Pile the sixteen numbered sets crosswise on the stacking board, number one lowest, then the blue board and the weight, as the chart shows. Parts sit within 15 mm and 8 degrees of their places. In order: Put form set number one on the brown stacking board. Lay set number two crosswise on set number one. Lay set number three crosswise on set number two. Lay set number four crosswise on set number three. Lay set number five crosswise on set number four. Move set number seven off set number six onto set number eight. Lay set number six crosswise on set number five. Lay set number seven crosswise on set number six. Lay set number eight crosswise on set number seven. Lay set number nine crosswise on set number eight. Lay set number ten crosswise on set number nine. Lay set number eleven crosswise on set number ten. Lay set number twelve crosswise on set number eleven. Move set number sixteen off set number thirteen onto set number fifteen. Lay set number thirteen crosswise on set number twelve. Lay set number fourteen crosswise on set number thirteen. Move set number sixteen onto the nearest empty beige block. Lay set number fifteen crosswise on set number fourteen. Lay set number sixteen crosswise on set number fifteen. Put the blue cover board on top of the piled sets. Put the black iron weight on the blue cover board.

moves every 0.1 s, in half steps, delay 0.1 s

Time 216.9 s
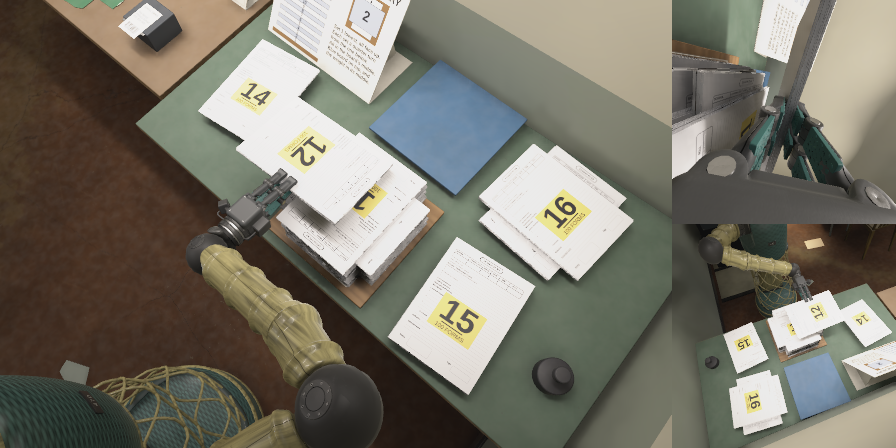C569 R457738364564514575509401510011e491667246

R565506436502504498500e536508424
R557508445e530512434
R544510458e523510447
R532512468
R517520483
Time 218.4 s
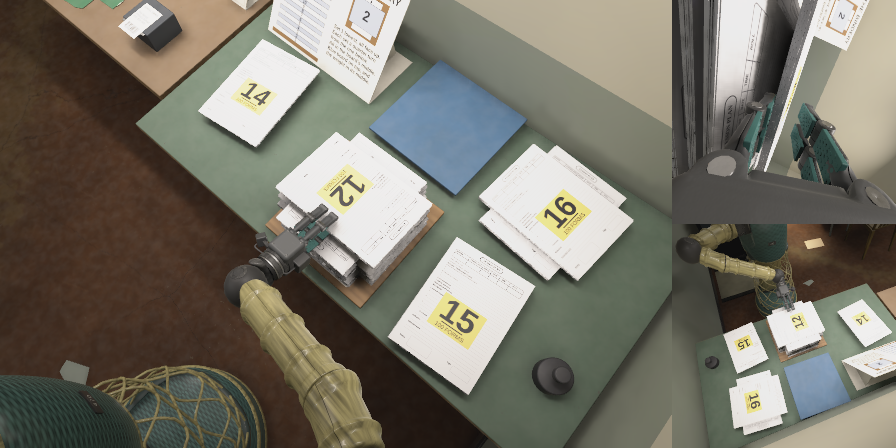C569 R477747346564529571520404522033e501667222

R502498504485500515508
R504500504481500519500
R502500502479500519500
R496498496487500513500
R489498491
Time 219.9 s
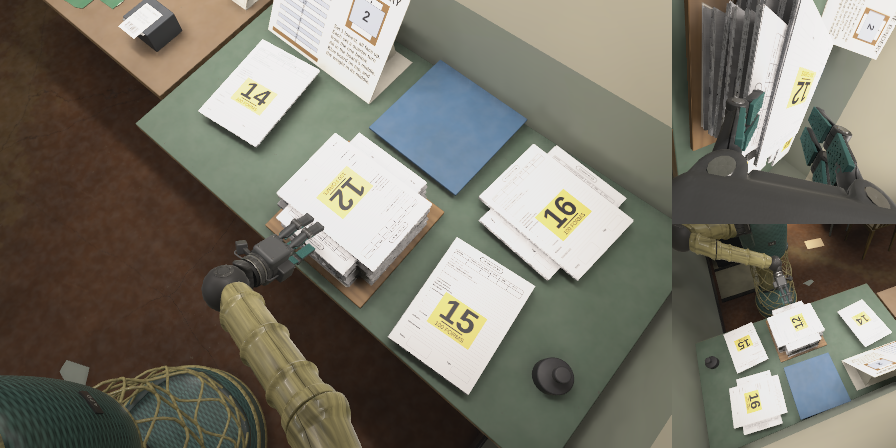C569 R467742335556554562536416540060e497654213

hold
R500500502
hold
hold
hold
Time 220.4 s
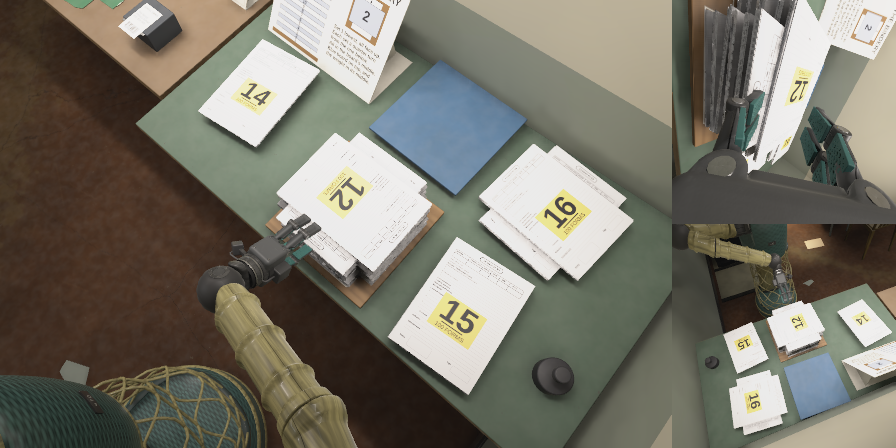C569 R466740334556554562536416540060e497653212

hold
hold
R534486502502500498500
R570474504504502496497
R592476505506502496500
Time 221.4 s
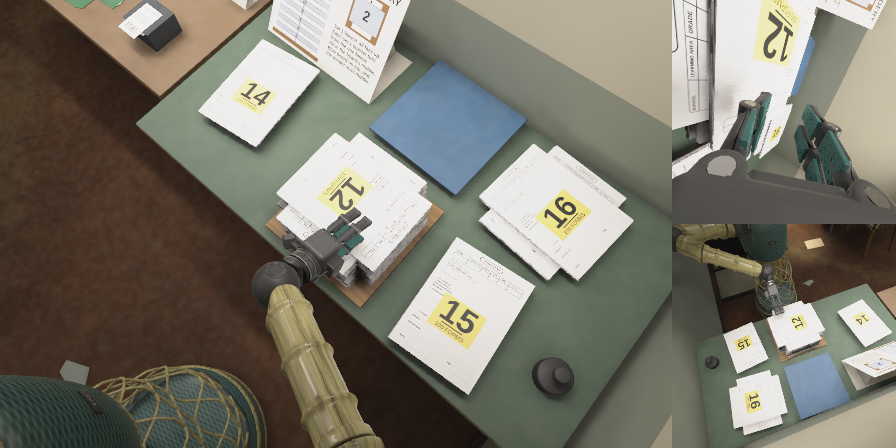C569 R497735337561547564532412534037e502659198

R603514514508502492500
R603516514506502494491
R603520514506502496500
R601522517504502496491
R599526519
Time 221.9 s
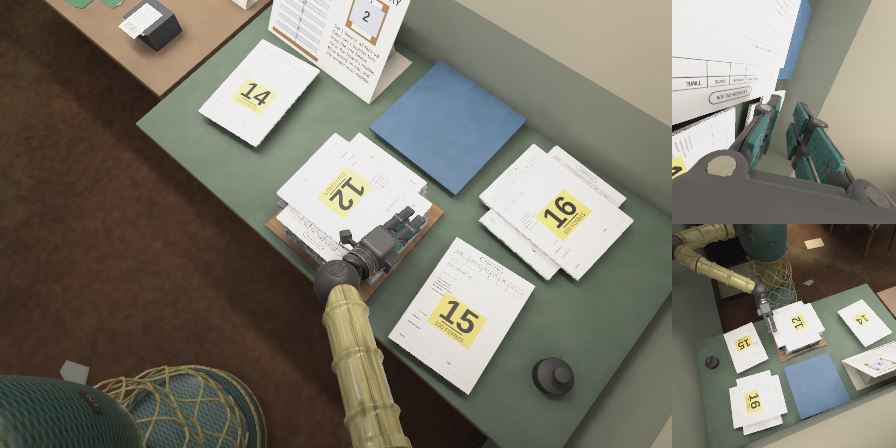C569 R526739341565539566527408527020e505668194

R597526521500502500489
R597528521496502504500
R599530519494502506500e504518528
R599532519492502508500
R597534519491502511500
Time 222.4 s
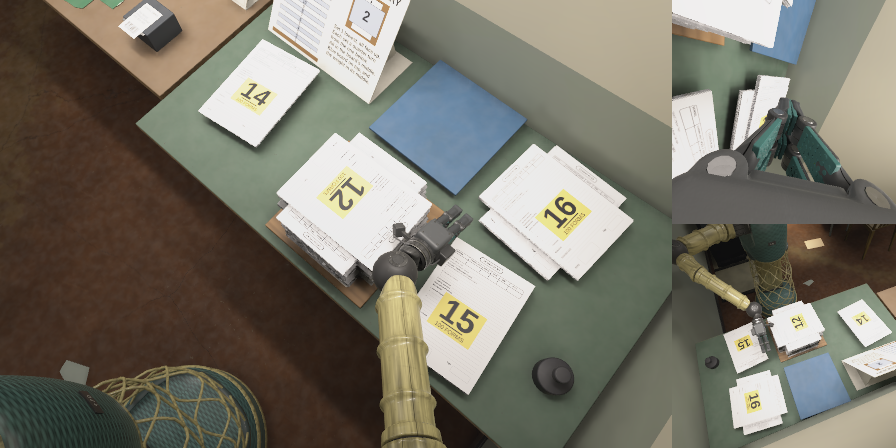C569 R554747346565541564530409529000e507673200

R595534521487502513500
R591536521485502513500
R577528520489502513500
R561524517491502511500
R557520513491502511500e480498571
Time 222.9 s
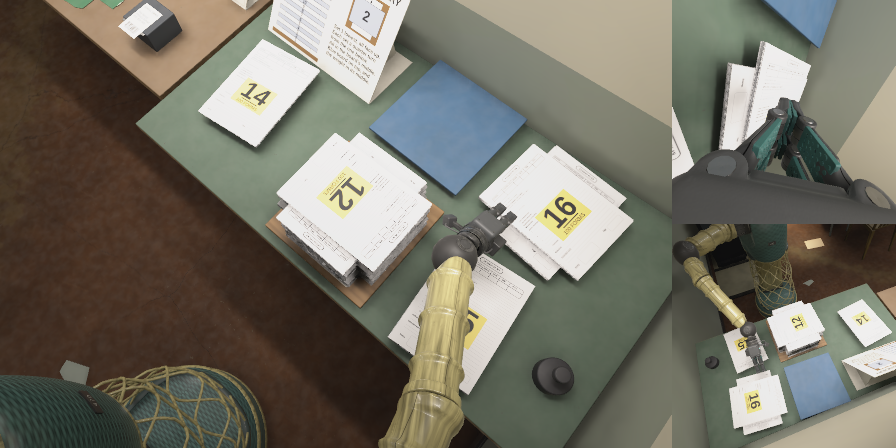C569 R580757351560555558540417538000e503671218

R555520515491502511500e491524555
R555524517490500509500e508560532
R557528517488500509500e515586523
R563530515491502511500
R563530517492502508500
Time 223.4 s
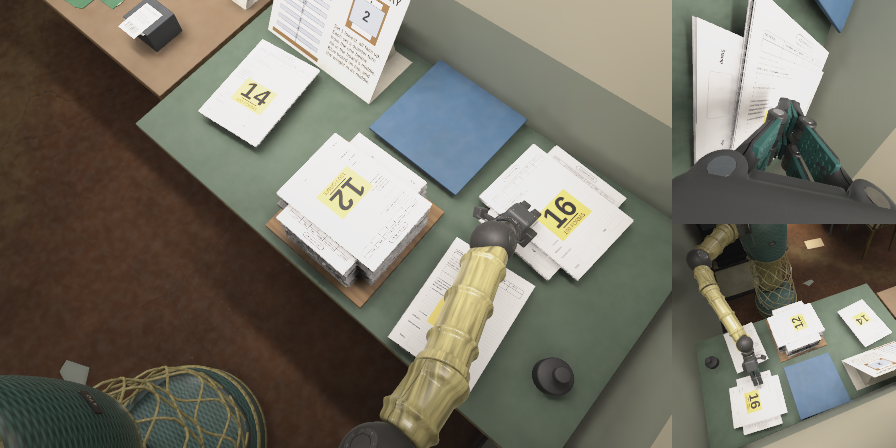C569 R594763354556565552547424544000e503682231

R555528517494500504500
R547522511498500502500
R530526506
R512532501
R504526500
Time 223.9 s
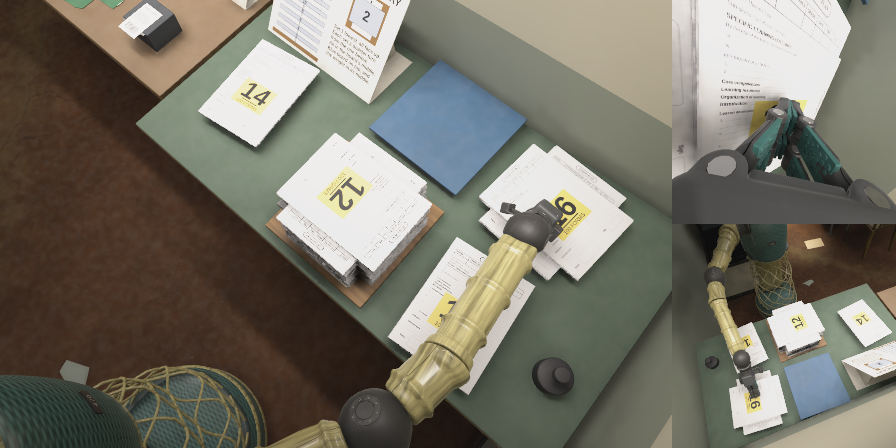C569 R610772357551571548552430548000e502704242

R504510496
R519512479
R540512458
R551512445
R553512441
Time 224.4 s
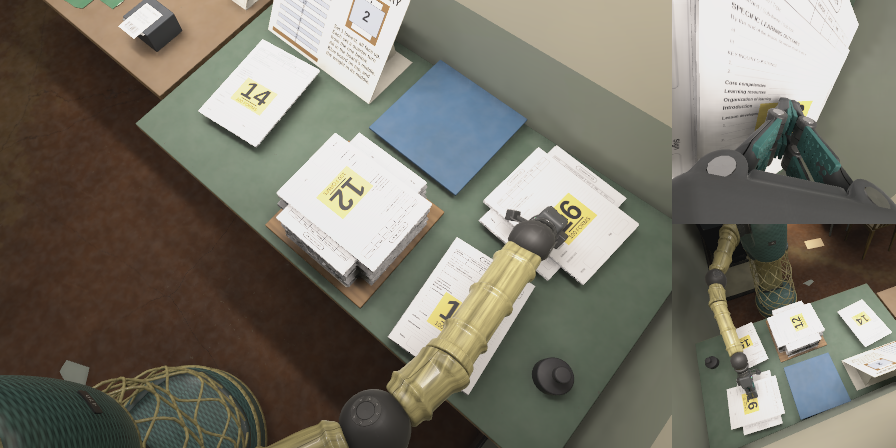C569 R614774353552570549551429548000e502708241

R542512454
R526512469
R513500481
R503484488498502500520
R489468483502502498500
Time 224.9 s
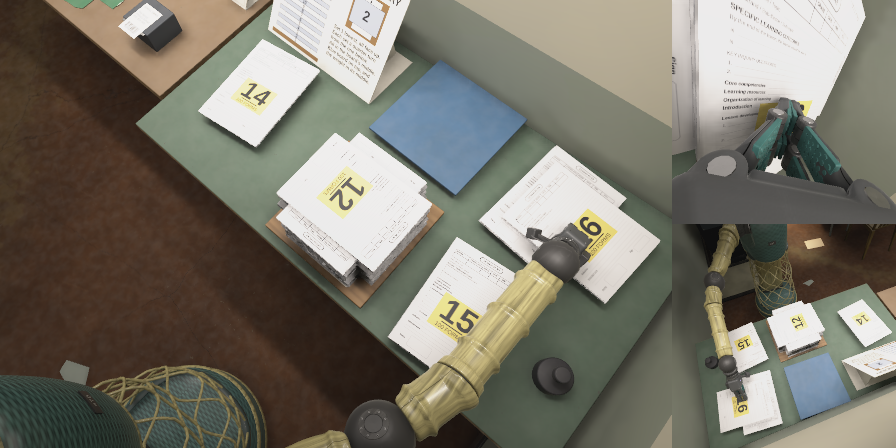C569 R623773343552570549551429548000e504711237

R470458472506500494500
R462460460508500492525
R460468458510500491500e512412421
R458474456510500491500e502410428
R457474452510500491518
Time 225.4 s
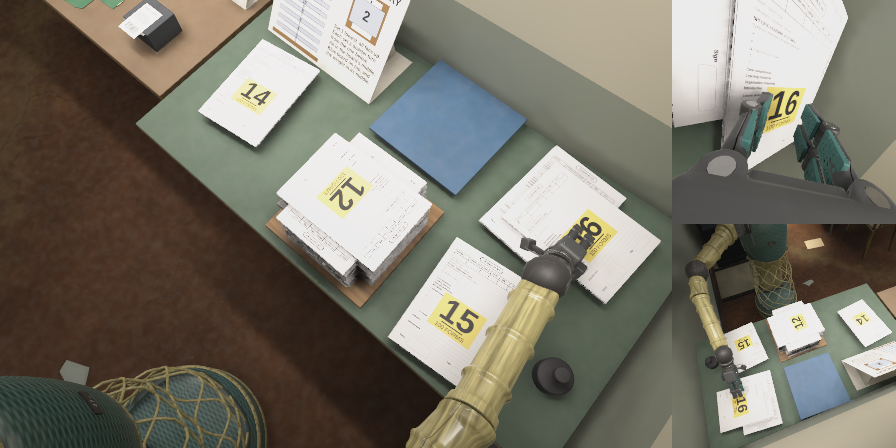C569 R617765335557564552547423543042e508692218

R459476454508498492500
R464482456506498494500
R470490466506500494500
R483492481e509516447
R492496498e503510480
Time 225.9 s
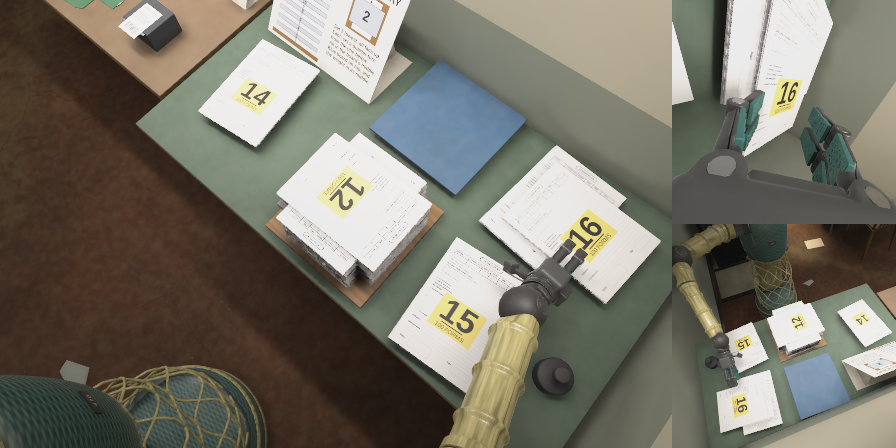C569 R607759323562555556540417537060e508679200

R496498506
hold
R502502494502498498487
R517522477506498494500
R530544460509498489479
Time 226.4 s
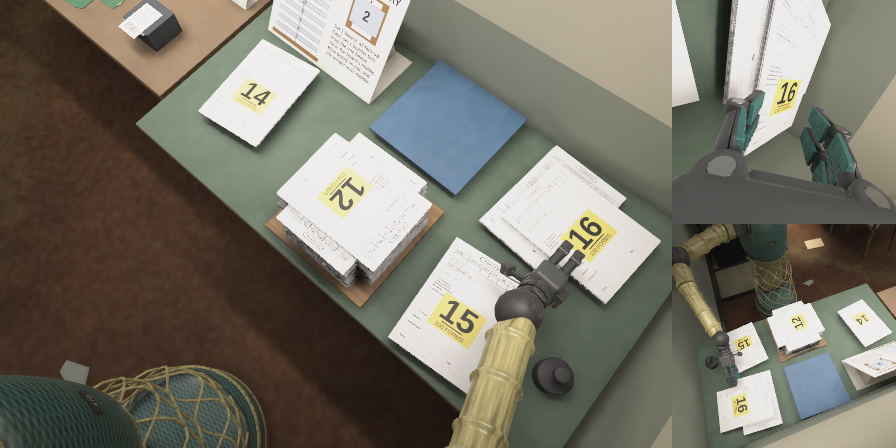C569 R606759322562554557539416537055e509681197

R537556452513496489500
R538552454513496489496
R533540478508496492500
R530530504504498494500
R529522524
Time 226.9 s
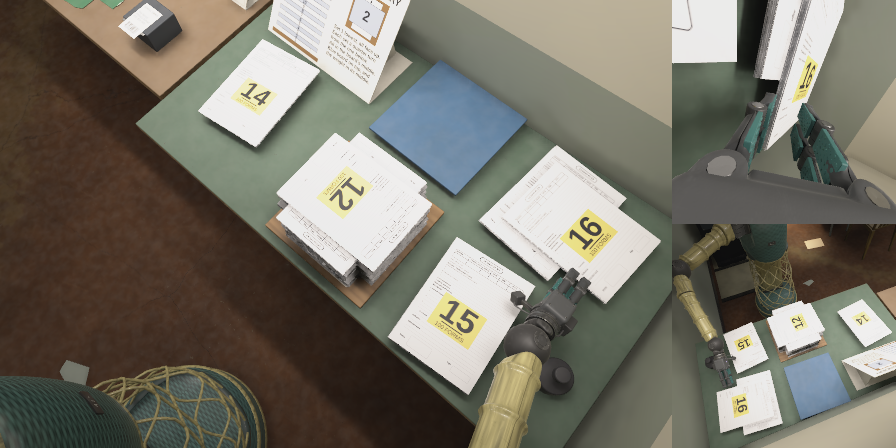C569 R616772313564544563531410530032e513702186

R530522528
R523514527
R519510519
R511506511
hold
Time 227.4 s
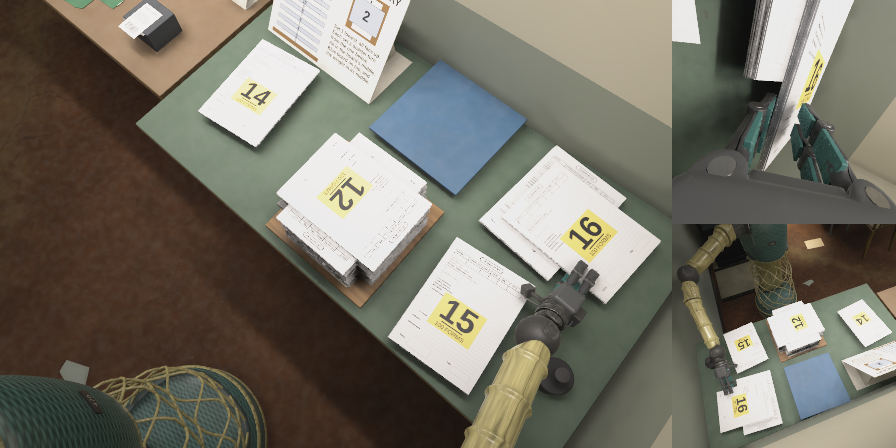C569 R623777319564542564530409530032e513708198

hold
R496496500500500500468
hold
hold
R498500500500500500500
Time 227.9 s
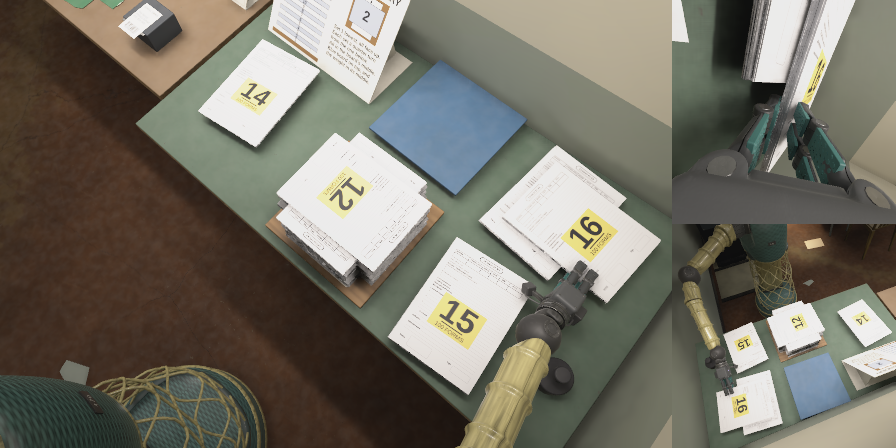C569 R624778320565542564530409530021e513708199

R496500502500500500500
R494494502504500498500
R494480500508500494500
R496464498511498489500
R494454496513498485500
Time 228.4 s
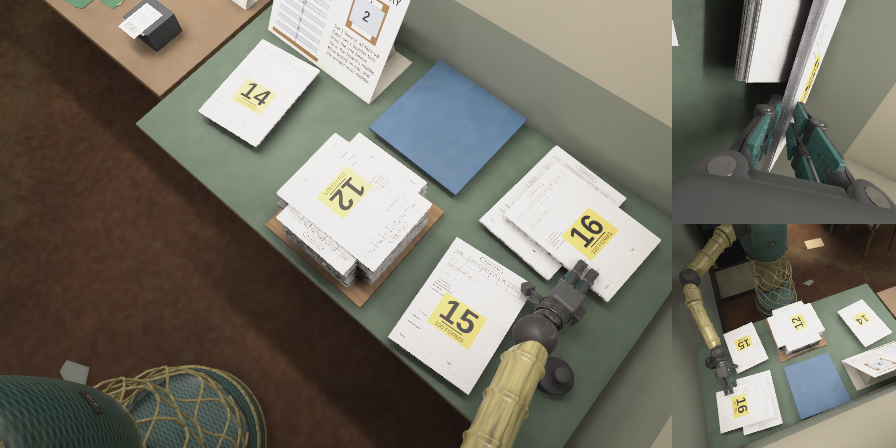C569 R623776320566538565527407526018e513716194

R490452497515498483500
R493454490517500483500e492564462
R493456490513500487500e492544470
R494452492511498489500e495528476
R492466496e495518484
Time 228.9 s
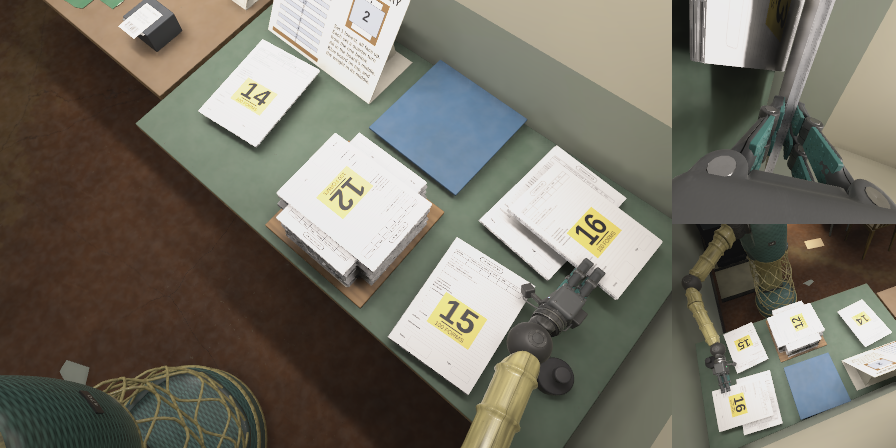C569 R623764318571518568513402513011e511731183

hold
R496490506
R496494506506500498500
hold
R496496500506500500500
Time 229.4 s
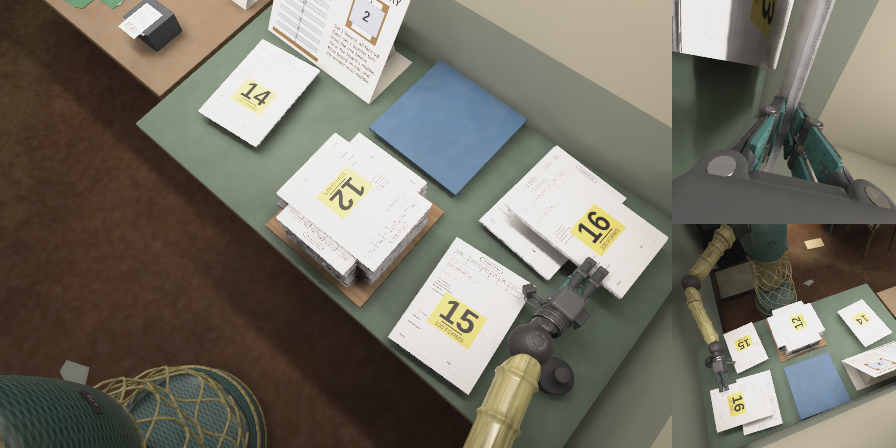C569 R622760318570515569510401511011e511732182

hold
hold
hold
hold
R496490502
hold
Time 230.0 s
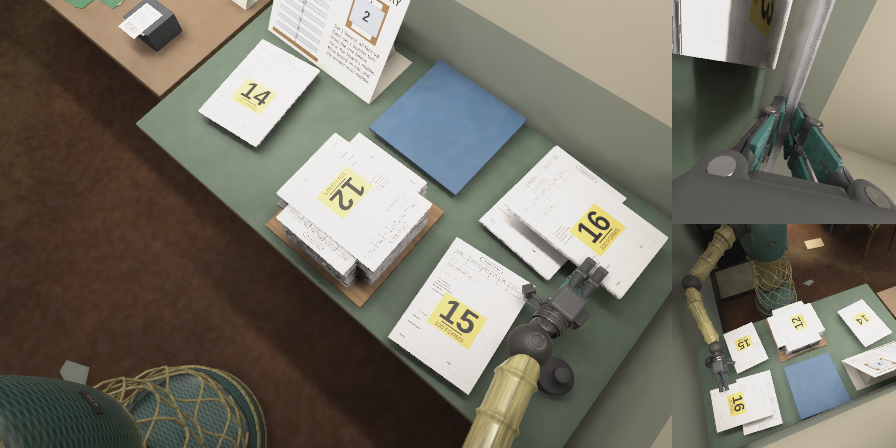C569 R622761318570514569510401510011e511733182

hold
R496492502506500498500
hold
R494496504
R490492509
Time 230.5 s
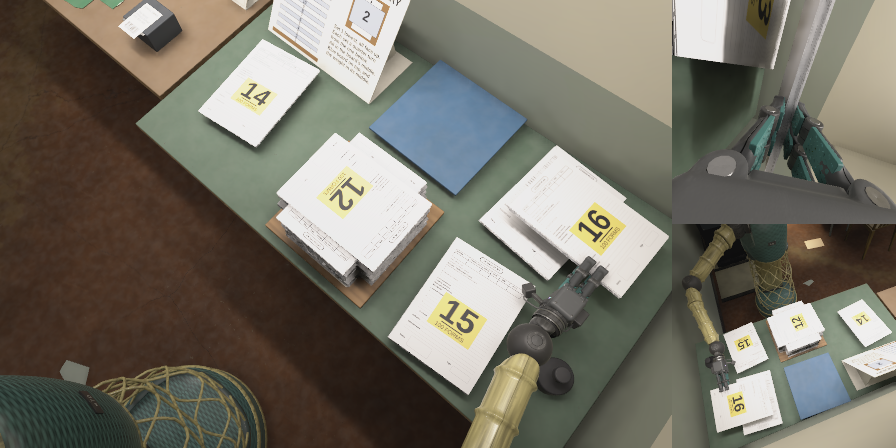C569 R622760318571514570510401509011e511734182

R485492515504498500500e502484504
R481490519e504480508
R479490521504498500500e502492508
R477494523e500496508
R475492525504496498500e500494508
